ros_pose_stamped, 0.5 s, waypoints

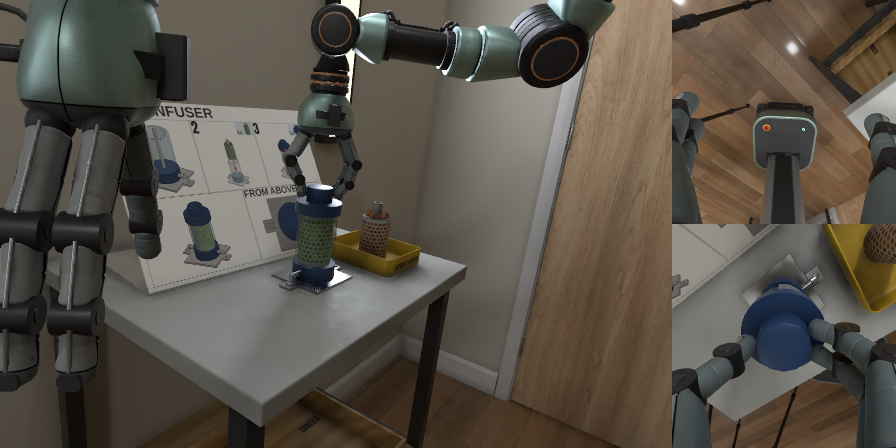R 460 -434 157, 0 0 -100, -98 -21 0, 41, tips 0 -30 145, 12 27 146, -12 28 146. L 622 30 188, 0 0 -100, 0 -100 0, 126, tips 0 75 145, 12 -74 147, -12 -74 147. Base. Camera 534 277 297, -14 -95 -27, -99 12 9
right_pose: {position: {x: 0.4603, y: -0.4344, z: 0.1571}, orientation: {x: 0.778, y: -0.628, z: 0.001, w: 0.002}}
right_gripper: {position: 0.0407}
right_thumb: {thumb_x: 0.0000, thumb_y: -0.0304, thumb_z: 0.1454}
right_index: {index_x: 0.0115, index_y: 0.0269, index_z: 0.1459}
right_middle: {middle_x: -0.0115, middle_y: 0.0280, middle_z: 0.1463}
left_pose: {position: {x: 0.6220, y: 0.0303, z: 0.1875}, orientation: {x: -1.000, y: 0.000, z: 0.001, w: 0.001}}
left_gripper: {position: 0.1261}
left_thumb: {thumb_x: 0.0000, thumb_y: 0.0751, thumb_z: 0.1454}
left_index: {index_x: 0.0115, index_y: -0.0741, index_z: 0.1465}
left_middle: {middle_x: -0.0115, middle_y: -0.0741, middle_z: 0.1465}
base: {forward: 0.0000, left: 0.0000, turn_left: 0.000}

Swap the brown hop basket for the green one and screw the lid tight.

right_pose: {position: {x: 0.4601, y: -0.4346, z: 0.1573}, orientation: {x: 0.988, y: -0.156, z: 0.000, w: 0.001}}
right_gripper: {position: 0.0516}
right_thumb: {thumb_x: 0.0000, thumb_y: -0.0359, thumb_z: 0.1454}
right_index: {index_x: 0.0115, index_y: 0.0334, index_z: 0.1459}
right_middle: {middle_x: -0.0115, middle_y: 0.0335, middle_z: 0.1463}
left_pose: {position: {x: 0.6218, y: 0.0301, z: 0.1877}, orientation: {x: -1.000, y: 0.000, z: 0.001, w: 0.001}}
base: {forward: -0.0002, left: 0.0002, turn_left: 0.000}
